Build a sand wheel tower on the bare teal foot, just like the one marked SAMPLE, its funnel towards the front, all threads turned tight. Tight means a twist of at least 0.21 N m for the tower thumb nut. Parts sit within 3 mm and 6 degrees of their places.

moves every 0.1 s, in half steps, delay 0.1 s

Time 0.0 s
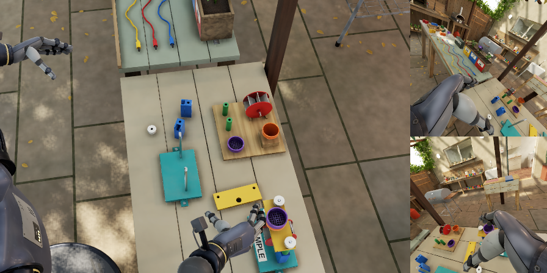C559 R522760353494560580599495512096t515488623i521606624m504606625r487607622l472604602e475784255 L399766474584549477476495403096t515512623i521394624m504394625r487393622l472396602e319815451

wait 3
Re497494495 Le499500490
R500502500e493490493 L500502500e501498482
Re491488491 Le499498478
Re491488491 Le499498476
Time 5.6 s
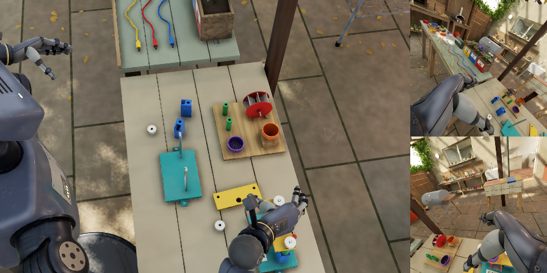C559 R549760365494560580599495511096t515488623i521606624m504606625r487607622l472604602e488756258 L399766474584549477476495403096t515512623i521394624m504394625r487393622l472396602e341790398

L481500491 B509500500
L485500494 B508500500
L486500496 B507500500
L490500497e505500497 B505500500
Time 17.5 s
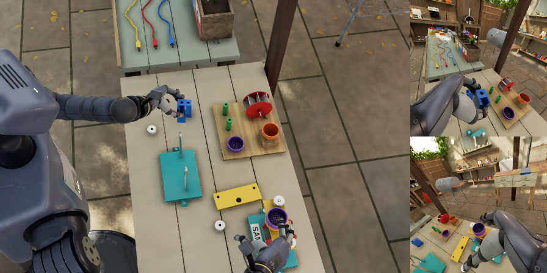C559 R540774347475564572595500533096t515488623i521606624m504606625r487607622l472604602e480737241 L487791450569572500500500400033t516478624i524430626m507430625r490457556l478458551e389796452

L495498433500480500500e533536394
L490526456500486500500e491526418
L493524481e482512457
L497510495500498498500
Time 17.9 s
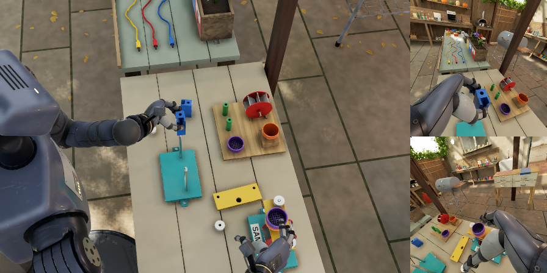C559 R540774347475564572595500533096t515488623i521606624m504606625r487607622l472604602e480737241 L486789437568572511515500401033t516478624i524430626m507430625r490457556l478458551e398803432

hold
L502500500500500500500
L502500500
L500504500500500498500
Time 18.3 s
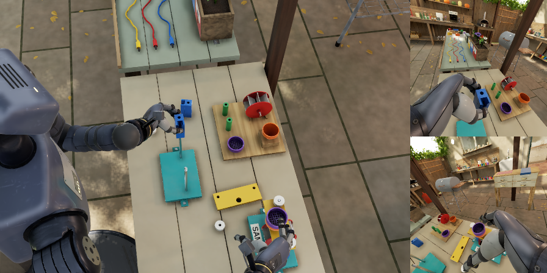C559 R540774347475564572595500533096t515488623i521606624m504606625r487607622l472604602e480737241 L486790436569572511516500401033t516478624i524430626m507430625r490457556l478458551e397803430

L500508502501500496500
L500508502
L500508502
L500508500
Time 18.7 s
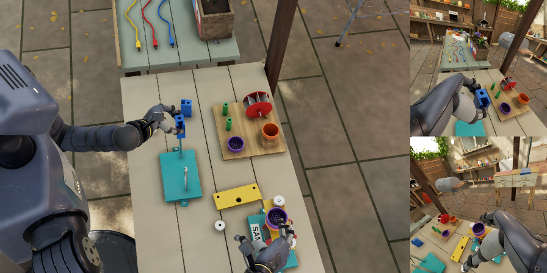C559 R540774347475564572595500533096t515488623i521606624m504606625r487607622l472604602e480737241 L486791436570571512516500401033t516478624i524430626m507430625r490457556l478458551e395803431

L498508500
L498508500
L500508500
hold
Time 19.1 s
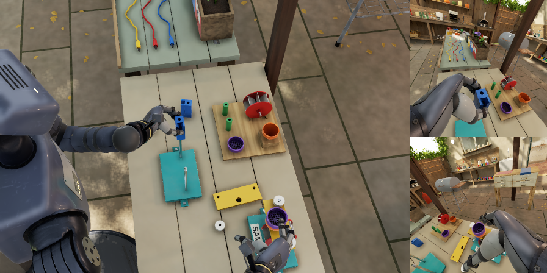C559 R540774347475564572595500533096t515488623i521606624m504606625r487607622l472604602e480737241 L486793436570571512516500401033t516478624i524430626m507430625r490457556l478458551e394803431

hold
hold
L500528500
L498556500e467500505
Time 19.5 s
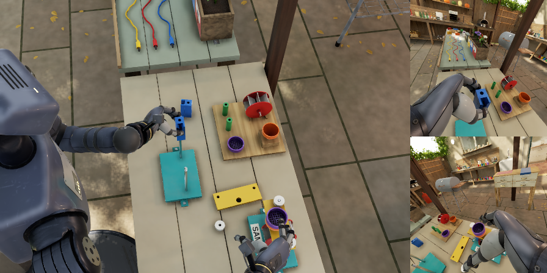C559 R540774347475564572595500533096t515488623i521606624m504606625r487607622l472604602e480737241 L486794436570570512516500401033t516478624i524430626m507430625r490457556l478458551e394803431

L498576500e460498509
L500586500e463496507
L500592500e465496503
L498590500e472498500
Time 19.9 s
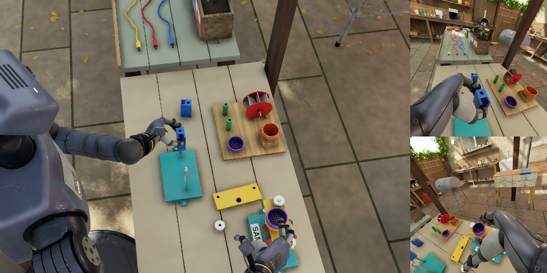C559 R540774347475564572595500533096t515488623i521606624m504606625r487607622l472604602e480737241 L486811436570571512516500401033t516478624i524430626m507430625r490457556l478458551e386803432

L500584500e480498499
L500576500e486498498
L498560500e492500499
L498544500
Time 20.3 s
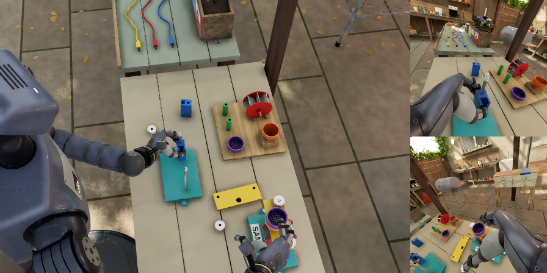C559 R540774347475564572595500533096t515488623i521606624m504606625r487607622l472604602e480736241 L486829436570570512516500401033t516478624i524430626m507430625r490457556l478458551e382802431

L500524500t501480495
hold
hold
Lt500485497i499508498m499507498
Lt500495499i500503499m500502499
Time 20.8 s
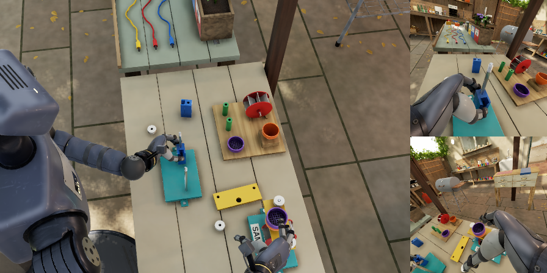C559 R540774347475564572595500533096t515488623i521606624m504606625r487607622l472604602e480737241 L486833436570571512516500401033t516478624i524430626m506430625r490457556l478458551e381803431

Lt500501500i500499500m500499500
Lt500502500i500498500m500498500
Lt500503500i500497500m500497500
Lt500503500i500496500m500496500
Li500496500
Lt500501500r500501502l500501501
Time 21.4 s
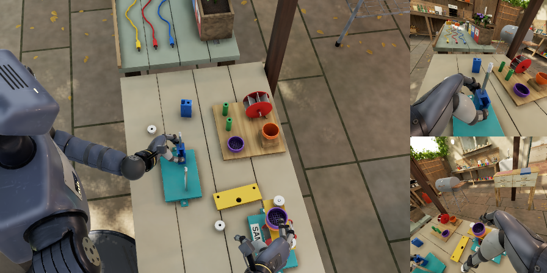C559 R540774347475564572595500533096t515488623i521606624m504606625r487607622l472604602e480737241 L486833436570571512516500401042t516482624i524426626m506426625r490457556l478458551e381803431

L498498500t500503500i500496500m500496500r500502506l501502505
L488486498m500496500r500502505l500502504
L474474496t499503500r500503504l501502506
L460460494r500502503
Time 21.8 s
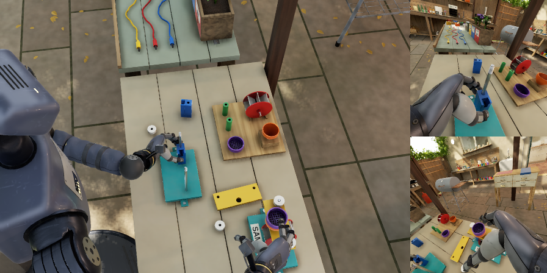C559 R540774347475564572595500533096t515488623i521606624m504606625r487607622l472604602e480737241 L484831436570571512516500401048t516485624i524422626m507421625r490459561l478460555e380802431

L456456494r500501503l501501504
L470472496i499499500
L490490499r500500502l500500501
Lr500499501
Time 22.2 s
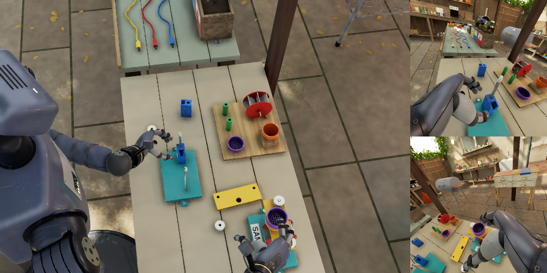C559 R540774347475564572595500533096t515488623i521606624m504606625r487607622l472604602e480737241 L477824435570571511516500401050t515486624i524421626m507421625r490461564l479461559e373801432

Lr500499501
L499496504500502502500t500497500i500503500m500503500r500499501
L492476527499506510500t500494500m500502500e501490533
L488458555497510518500t500497500m500502500e502484557
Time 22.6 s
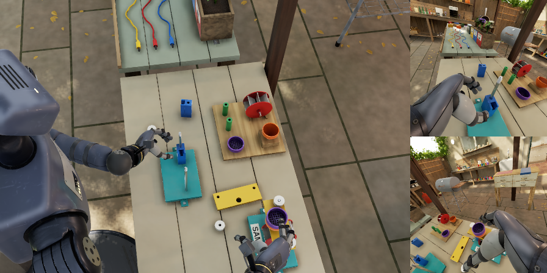C559 R540774347475564572595500533096t515488623i521606624m504606625r487607622l472604602e480737241 L477824435569572511515500401048t515485624i523422626m507422625r490460566l479461559e373801432

L493460576497512520500t500494499i500503499m500503499e503478567
L503474589497512518500t500501500i500501500m500501500e506476570
L511484594500510516500e509472568
L515492595500508514500e511472564
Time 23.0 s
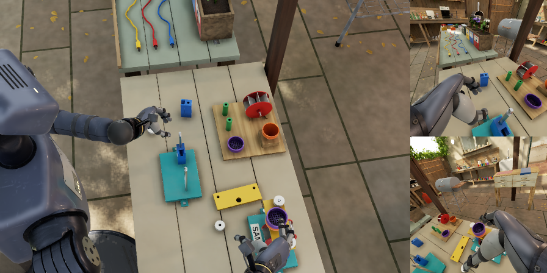C559 R540774347475564572595500533096t515488623i521606624m504606625r487607622l472604602e480737241 L476817452559581504507500400042t515481624i523424625m507424625r490460566l479461559e374797445

L517498593500506514500e514470561
L519504594500508514500
L523512592500508516500
L524520584500508516500
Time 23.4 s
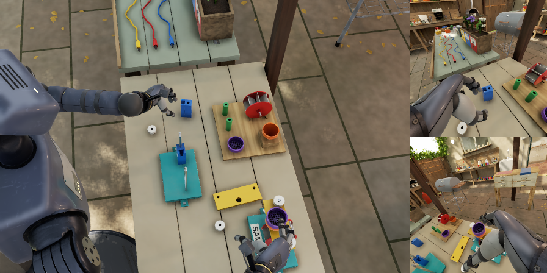C559 R540774347475564572595500533096t515488623i521606624m504606625r487607622l472604602e480737241 L480817472550587500501500400044t515483624i523424626m507424625r490460566l479461559e377790459

L527530564500510516500
L526536544500510516500
L515524522501506510500
hold
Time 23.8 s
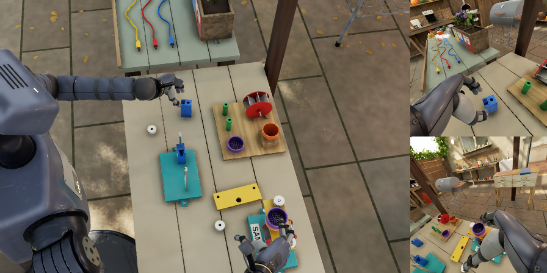C559 R540774347475564572595500533096t515488623i521606624m504606625r487607622l472604602e480737241 L485824485539592497494499400044t515483624i523424626m507424625r490460566l479461559e383787465

hold
L498500498
hold
hold
hold
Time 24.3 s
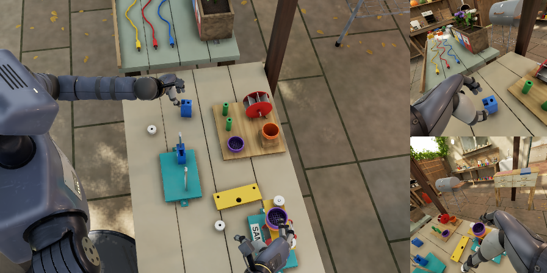C559 R540774347475564572595500533096t515488623i521606624m504606625r487607622l472604602e480737241 L485824485539592497494500400044t515483624i523424626m507424625r490460566l479461559e384787465

L500502498
hold
L500500500
hold
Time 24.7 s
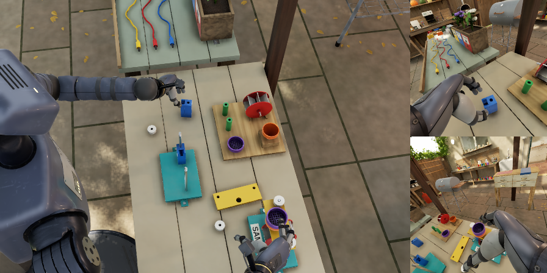C559 R540774347475564572595500533096t515488623i521606624m504606625r487607622l472604602e480737241 L485824485539592497494500400044t515483624i523424626m507424625r490460566l479461559e384787465

hold
L508518499
L516536500t500496500i500505500m500504500e515508494
L518544499i500502500m500501500e517508492
L518538501502502500500t501490498i500505499m500504499r500500498l500499498
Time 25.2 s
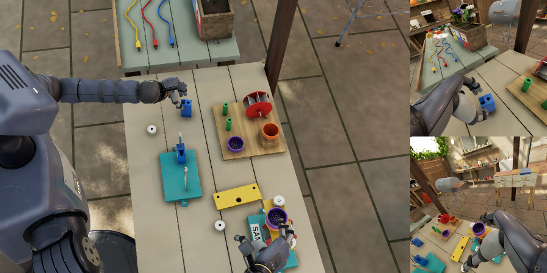C559 R540774347475564572595500533096t515488623i521606624m504606625r487607622l472604602e480737241 L487829485539592497494499400040t515481624i523427626m507426625r490460566l479461559e385788464

L514532500t500498500i500502500m500501500r499500500l500499500
L508524499t500493499i500505499m500504499r500500499l500500499
L504512499t499502501i501500500m500501501r500500501l501500501
Li500499500
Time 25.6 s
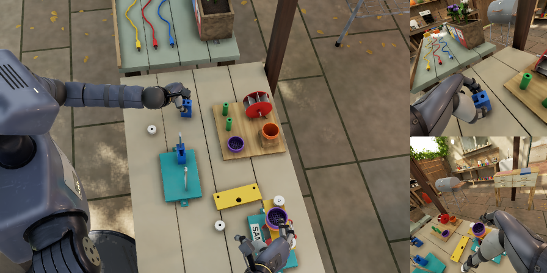C559 R540774347475564572595500533096t515488623i521606624m504606625r487607622l472604602e480737241 L490836485539592497493500400030t515474624i523431625m506429624r490460565l478461558e388790462

L500500500
Lt500497500i500503500m500504500
Lt500495500m500505500
Lt500495500i500504500m500505500
Lt500495500i500504500m500505500
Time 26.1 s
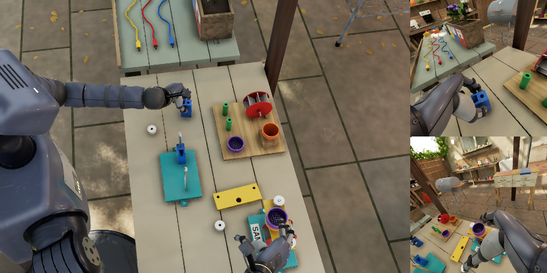C559 R540774347475564572595500533096t515488623i521606624m504606625r487607622l472604602e480737241 L490836485539592497493500400028t515474624i524432625m507432625r490460566l479461559e388790462

Lt501500500i500504500m500506500
Lt500499499i500499500m500501499
Lt501491497i499502499m500503498r500500499
Lt501482495i499505498m499505497r500500497l500500497
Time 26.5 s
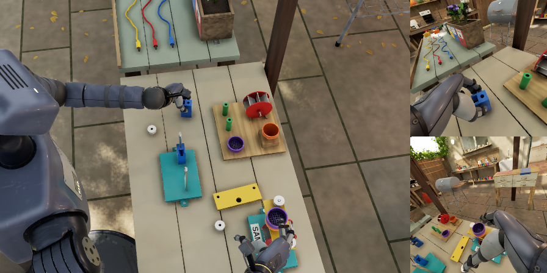C559 R540774347475564572595500533096t515488623i521606624m504606625r487607622l472604602e480737241 L490836485539592497493500400024t515474625i524435625m507436626r490460566l479461559e388790462

Lt501479494i499509498m499509497
Lr500500497
Lm500510496r500500497l501500498
Lt502482495i499510497l501499498
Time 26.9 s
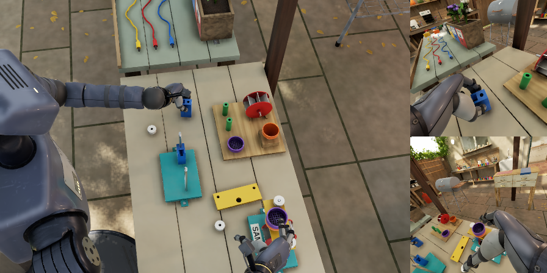C559 R540774347475564572595500533096t515488623i521606624m504606625r487607622l472604602e480737241 L490836485539592497493500400021t515470624i524434625m506434625r490460563l479461556e388790462

Lr500500497l501499498
Li499509497l500500498
Lr500499497l500500498
hold
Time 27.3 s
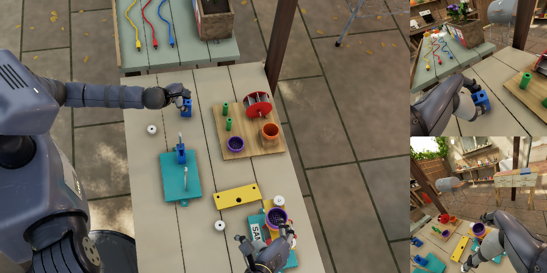C559 R540774347475564572595500533096t515488623i521606624m504606625r487607622l472604602e480737241 L490836485539592497493500400021t515471624i524435625m507435625r490460560l479460554e388790462

L500498502t502481494r500499498l500499498
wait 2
Lr499499499l500499499
hold
L502488500
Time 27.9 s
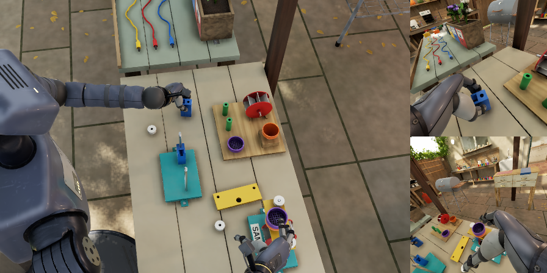C559 R540774347475564572595500533096t515488623i521606624m504606625r487607622l472604602e480737241 L490836485539592497493500400021t515471624i524435625m507435625r490459557l478459551e388790462

L506468501500504500500r500498499
L518448503500512500500
L536434501500524500500
L546426490500534500500
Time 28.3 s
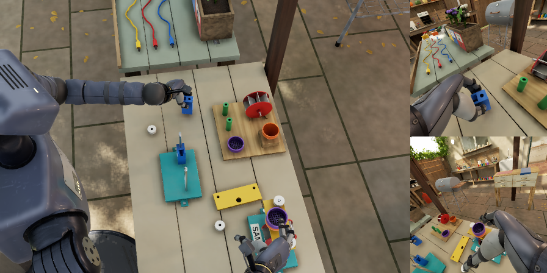C559 R540774347475564572595500533096t515488623i521606624m504606625r487607622l472604602e480737241 L492829485539592496489500401021t515471624i524435625m507435625r490457556l478458551e389788464

L544424474500538500500e523468536
L537424455500538500500e524472532
L531426440500536500500e525478522
L527432427498536500500e526484514
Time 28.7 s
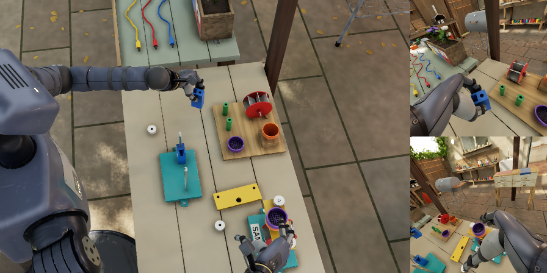C559 R540774347475564572595500533096t515488623i521606624m504606625r487607622l472604602e480737241 L501813480536592486463500407021t515471624i524435625m507435625r490457556l478458551e394782471

L521438420498536500500e527488510
L516444413500534500500e530492504
L511446409500534500500
L505452406498534500500
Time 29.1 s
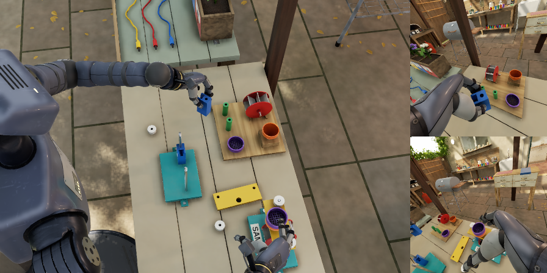C559 R540774347475564572595500533096t515488623i521606624m504606625r487607622l472604602e480737241 L506800462531592477440500420021t515471624i524435625m507435625r490457556l478458551e401780473

L499458405498534500500
L494462402500534500500
L488466401500534500500
L484476403498536500500
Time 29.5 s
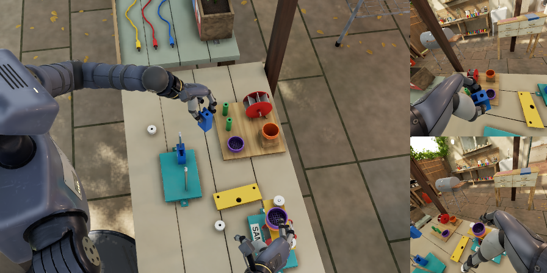C559 R540774347475564572595500533096t515488623i521606624m504606625r487607622l472604602e480737241 L506790441524592470422500438021t515471624i524435625m507435625r490457556l478458551e407779472

L477482406498536500500
L470490413500536500500e513500496
L464500424500536500500
L460508440498536500500
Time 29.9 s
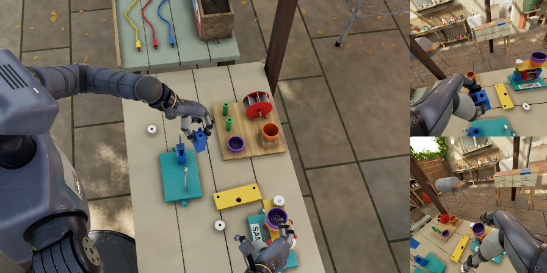C559 R540774347475564572595500533096t515488623i521606624m504606625r487607622l472604602e480737241 L500786420515592465408500461021t515471624i524435625m507435625r490457556l478458551e412780470

L458516456498534500500
L467514473500524500500
L484508488
hold
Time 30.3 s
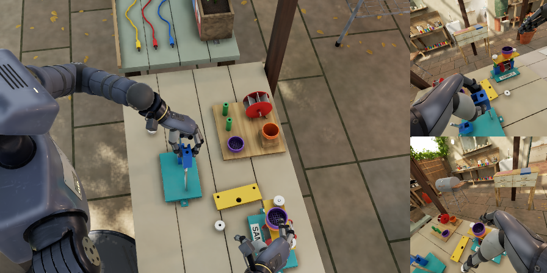C559 R540774347475564572595500533096t515488623i521606624m504606625r487607622l472604602e480737241 L492789410507592462401500483021t515471624i524435625m507435625r490457556l478458551e408780470

hold
hold
L500502500498502500500
L498506500498502498500
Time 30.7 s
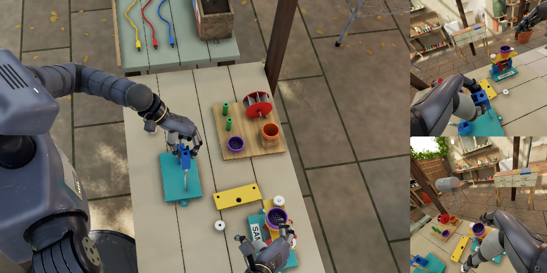C559 R540774347475564572595500533096t515488623i521606624m504606625r487607622l472604602e480737241 L492789409506592462401500484021t515471624i524435625m507435625r490457556l478458551e408780470

L498510500
L500510500
L500508500
L500508500
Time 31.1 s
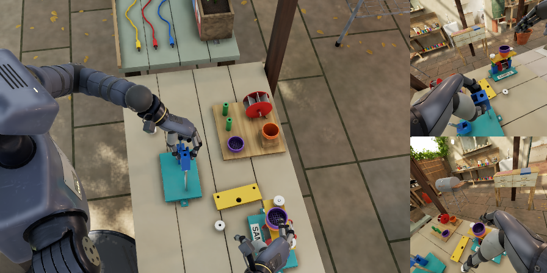C559 R540774347475564572595500533096t515488623i521606624m504606625r487607622l472604602e480736241 L492791409507592461401501485021t515471624i524435625m507435625r490457556l478458551e406781470

L500508500
L500508500
hold
hold
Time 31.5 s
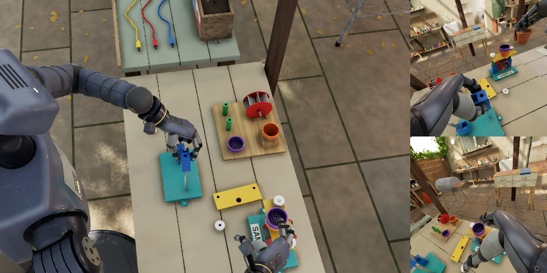C559 R540774347475564572595500533096t515488623i521606624m504606625r487607622l472604602e480736241 L492793409507592461401501485021t515471624i524435625m507435625r490457556l478458551e405781470

hold
L500528500
L500556500
L498576500
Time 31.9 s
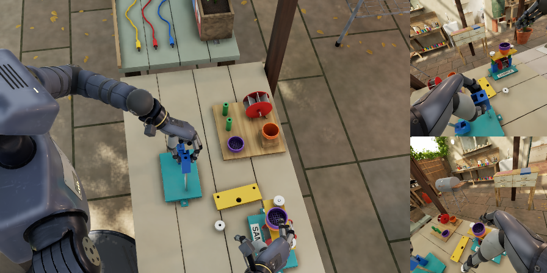C559 R540774347475564572595500533096t515488623i521606624m504606625r487607622l472604602e480736241 L492797409507592461401501485021t515471624i524435625m507435625r490457556l478458551e404782470

L498586500
L498592500
L500590500
L500584500
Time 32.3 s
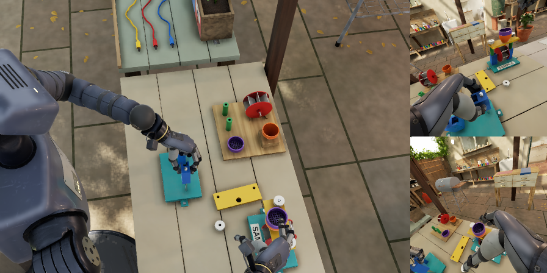C559 R540774347475564572595500533096t515488623i521606624m504606625r487607622l472604602e480736241 L492815409507592461401501485021t515471624i524435625m507435625r490457556l478458551e397786466

L500578500
L500562500
L498544500
L498522500
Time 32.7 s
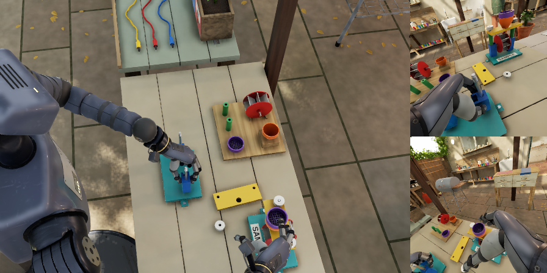C559 R540774347475564572595500533096t515488623i521606624m504606625r487607622l472604602e480736241 L492831409507592461401501485021t515471624i524435625m507435625r490457556l478458551e393789463

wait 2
L500502500t502486496i499506499m499507498
Lt500495499i500502500m500502500
Lt500501500i500499500m500499500
Lt500502500i500498500m500498500
Lt500503500i500497500m500497500
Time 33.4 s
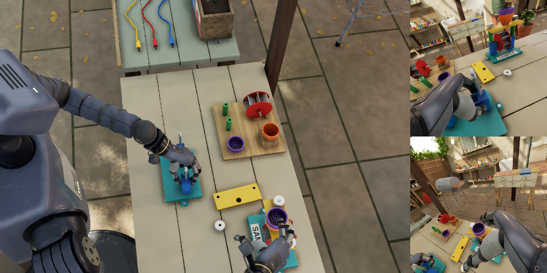C559 R540774347475564572595500533096t515488623i521606624m504606625r487607622l472604602e480736241 L491832409507592461401501485023t515472624i524434625m507434625r490457556l478458551e392790462

L500500500
Lt500503500
Lr500501502l500501501
L500494502t500504500i500498500m500497500r500502506l501502505
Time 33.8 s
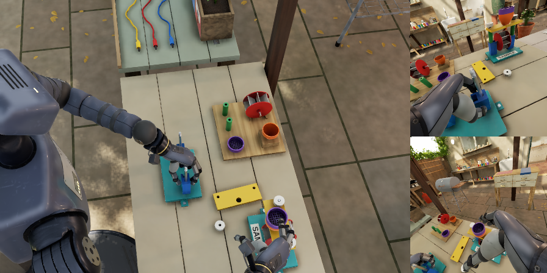C559 R540774347475564572595500533096t515488623i521606624m504606625r487607622l472604602e480737241 L491833409507592461401501485029t515475624i524431625m507431626r490457556l478458551e392790462

L499476504t500504500i500496500m500496500r500502504l500502504e506490515
L499452508r500502506l501502506
L498428514r500501505
L498420516r500501505l501500504
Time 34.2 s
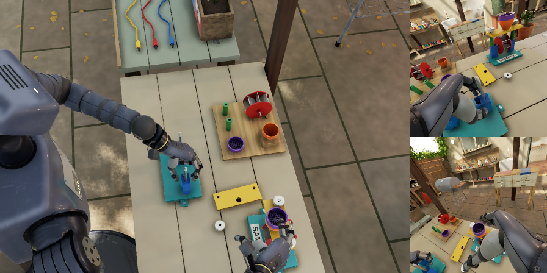C559 R540774347475564572595500533096t515488623i521606624m504606625r487607622l472604602e480737241 L491826410507592461401501484037t515479624i524427625m507427626r490460562l478461557e393788464

L498446512r500500502l500500502
Lr500500501
hold
hold
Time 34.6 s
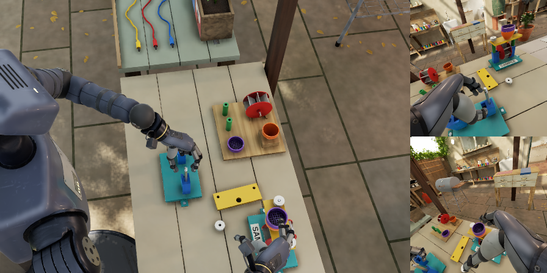C559 R540774347475564572595500533096t515488623i521606624m504606625r487607622l472604602e480737241 L491816412507592461401501484038t515479624i524427625m507427626r490460566l478461559e394785468

hold
L501464508496484499500t500504500i500496500m500496500
L503428519492470499500t500513500i500488500m500487500
L510424528492466499500t500514500i500487500m500486500
L517438537492466499500
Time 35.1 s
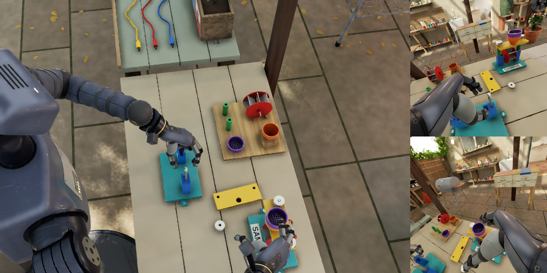C559 R540774347475564572595500533096t515488623i521606624m504606625r487607622l472604602e480737241 L492809414512591459404501474047t515484624i524422625m507422626r490460566l478461559e394785468

L522452546492466497500
L527464554492464497500
L532476559492464497500
L535486566495466495500
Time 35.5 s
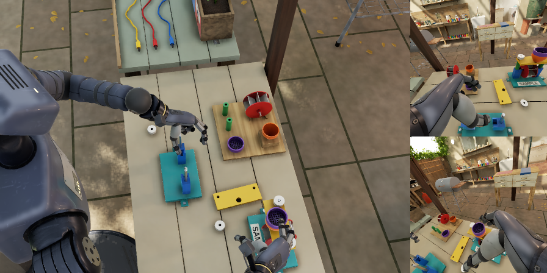C559 R540774347475564572595500533096t515488623i521606624m504606625r487607622l472604602e480737241 L497798424524588459414500450066t515494624i524413625m507412626r490460566l478461559e397786467

L539496570495466495500e510502497
L542504573495466495500e513502496
L546512575495466493500
L546518575495464493500
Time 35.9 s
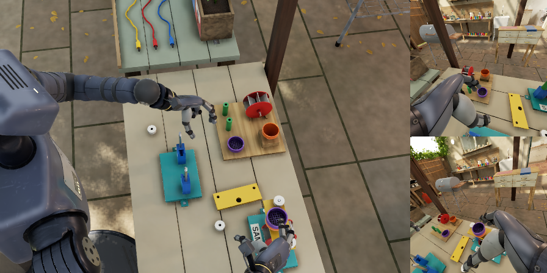C559 R540774347475564572595500533096t515488623i521606624m504606625r487607622l472604602e480737241 L505796439537585463429500429066t515494624i524413625m507412626r490460566l478461559e399786466

L548526575495464493500
L548528575497464493500
L548534574497466493500
L548536572497466492500e534508477
